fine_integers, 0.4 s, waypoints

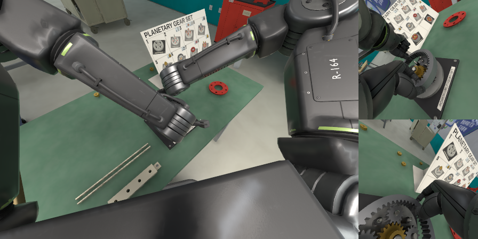R 487 -50 89, 0 0 -100, 100 1 0, 2, tips 13 29 104, 14 49 105, 6 38 52, -9 36 47, -18 35 43. L 353 -50 90, 0 0 -100, -100 0 0, 1, tips 13 -30 104, 13 -48 105, 5 -38 53, -9 -36 47, -18 -35 42. Base. Head -13 57. Camera 123 -16 485, 53 -12 -84, -22 -98 0
48723,-5018,8888,22144,22267,36,154,1271,2939,10350,1363,4895,10541,557,3810,5235,-885,3594,4664,-1843,3547,4255,35344,-4978,8957,-22156,22232,39,78,1292,-2963,10395,1341,-4827,10467,539,-3776,5269,-878,-3589,4664,-1827,-3485,4244,0,0,0,-2182,9933

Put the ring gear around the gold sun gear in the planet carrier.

48625,-4771,8604,22041,22163,-74,0,1638,5657,8914,1925,1922,8747,555,3811,5226,-903,3615,4637,-1810,3544,4253,35257,-4681,8502,-22271,22221,-199,0,1681,-5844,8934,1949,-2093,8871,536,-3779,5263,-897,-3610,4634,-1792,-3484,4243,6,10,-6,-2155,9924
